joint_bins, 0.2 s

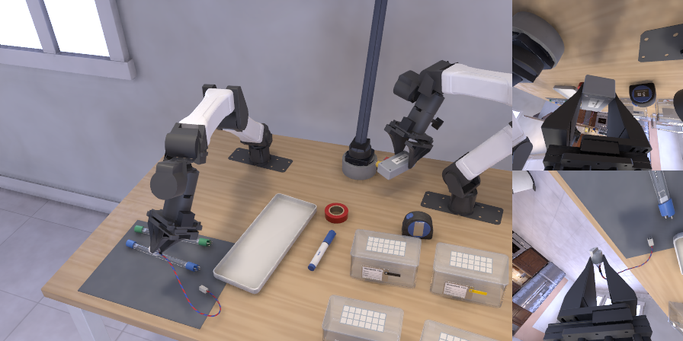R joints 11 47 39 63 100 -56, 614 -255 146, 53 -7 -85, -76 41 -51, 18. L joints 113 -34 133 72 121 84, 46 139 101, 42 -31 -85, 47 88 -9, 44. Camera 1206 380 947, -69 -42 -60, -46 88 -8

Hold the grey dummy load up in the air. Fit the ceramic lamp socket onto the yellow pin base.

128 112 126 139 119 172 26 99 126 116 133 132 114 114
